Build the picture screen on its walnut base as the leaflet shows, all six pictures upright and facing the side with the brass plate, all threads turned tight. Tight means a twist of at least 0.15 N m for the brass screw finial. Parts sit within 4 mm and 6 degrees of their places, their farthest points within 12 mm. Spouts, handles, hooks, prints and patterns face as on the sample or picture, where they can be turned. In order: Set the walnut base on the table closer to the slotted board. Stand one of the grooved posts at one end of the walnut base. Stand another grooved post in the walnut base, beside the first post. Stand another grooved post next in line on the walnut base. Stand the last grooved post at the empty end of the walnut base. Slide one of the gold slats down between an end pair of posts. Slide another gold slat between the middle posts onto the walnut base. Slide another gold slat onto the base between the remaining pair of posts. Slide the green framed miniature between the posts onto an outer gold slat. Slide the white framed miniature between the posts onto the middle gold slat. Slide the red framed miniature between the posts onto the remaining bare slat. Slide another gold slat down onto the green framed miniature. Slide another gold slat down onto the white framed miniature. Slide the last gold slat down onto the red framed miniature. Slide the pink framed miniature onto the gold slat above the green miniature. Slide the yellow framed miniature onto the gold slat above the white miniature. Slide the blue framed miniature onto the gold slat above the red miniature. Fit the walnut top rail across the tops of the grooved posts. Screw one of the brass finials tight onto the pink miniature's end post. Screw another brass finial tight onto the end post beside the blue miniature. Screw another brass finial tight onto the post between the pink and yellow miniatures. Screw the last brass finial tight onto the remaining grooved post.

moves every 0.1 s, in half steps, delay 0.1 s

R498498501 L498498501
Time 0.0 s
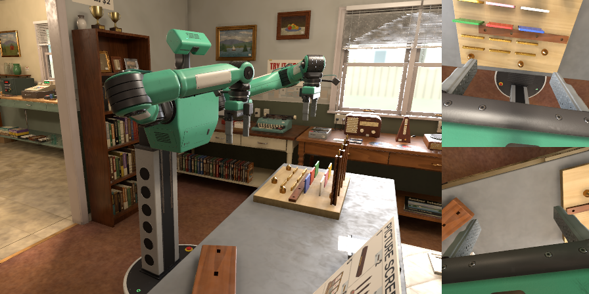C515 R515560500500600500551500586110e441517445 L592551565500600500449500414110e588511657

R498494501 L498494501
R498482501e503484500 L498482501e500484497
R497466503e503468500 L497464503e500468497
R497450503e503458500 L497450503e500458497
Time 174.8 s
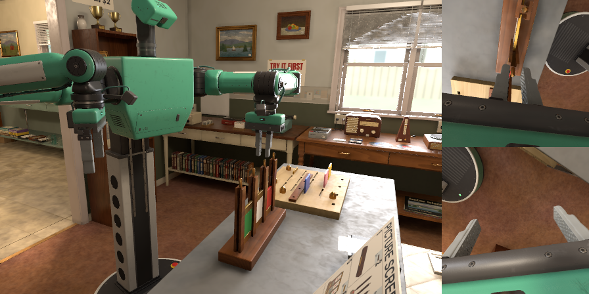C515 R427556419500600500520500402110e335513426 L534566481499600500411499545018e569515570

L545500597
L547500605
L545500605
L545506603e511504608
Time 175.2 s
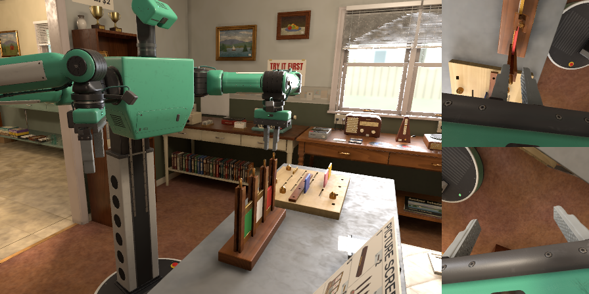C515 R427556419500600500520500402110e335513426 L542566498499600500411499545018e573516586

L546514601e504504608
L546528599e497508604
L545538597
L543542598
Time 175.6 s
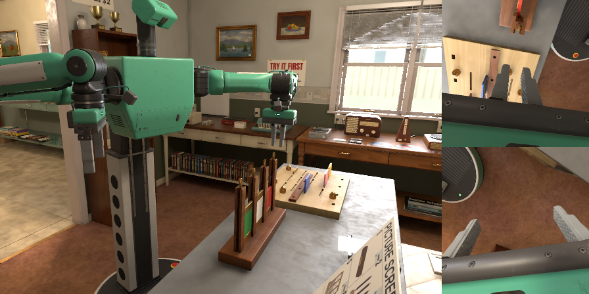C515 R427556419500600500520500402110e335513426 L552570519499600500411499545018e574517610

L543544598
L542544596499502498500
L542544594
L542544594
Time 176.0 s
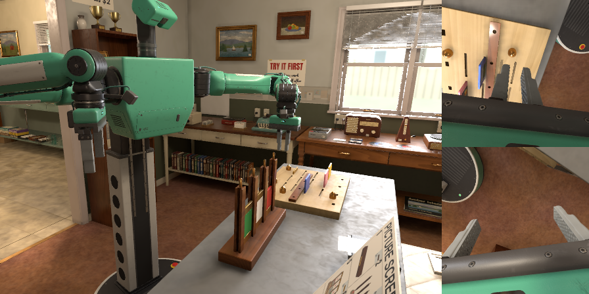C515 R428556419500600500520500402110e335513426 L561579539499600499411499545018e569521632

L542544596
L542544596e461492577
L542544594e459492571
L542542594
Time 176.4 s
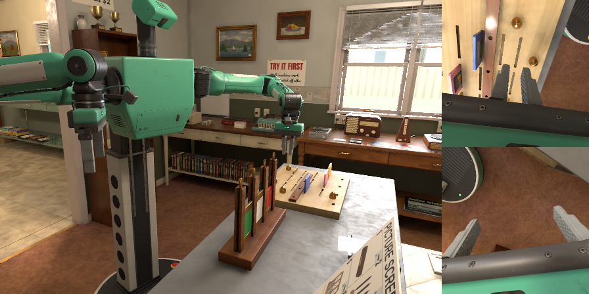C515 R428556419500600500520500402110e335513426 L570589558499600499411499546018e561522651

L541544596
L541544596
L542542594
L542542594
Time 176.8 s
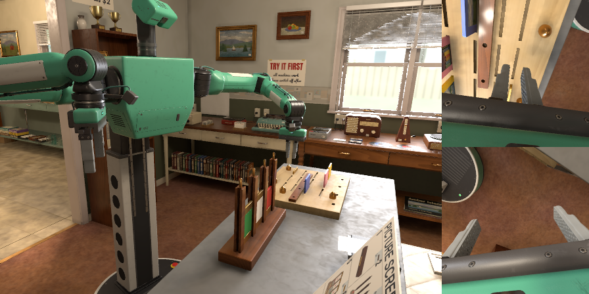C515 R428556419500600500520500402110e335512426 L580600580499600499411499545018e550520667

L541544592
L538542589
L536538583
L530530570
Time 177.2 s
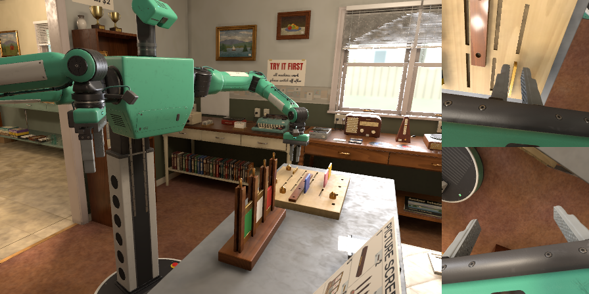C515 R428556419500600500520500402110e335512426 L589609599498600498411499545018e544518673

L524524557
L517518541
L508510527
L502504514
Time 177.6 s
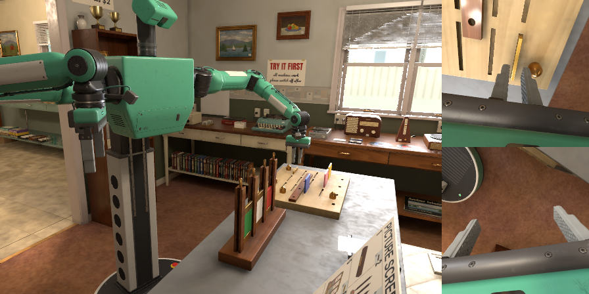C515 R428556419500600500520500402110e335512426 L594614609499600498411500545018e542517675

hold
hold
hold
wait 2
L497498497
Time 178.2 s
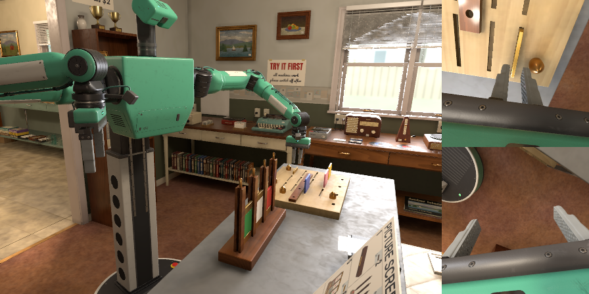C515 R428556419500600500520500402110e335512426 L595615611499600498411500545018e542517675

hold
hold
hold
L498512501
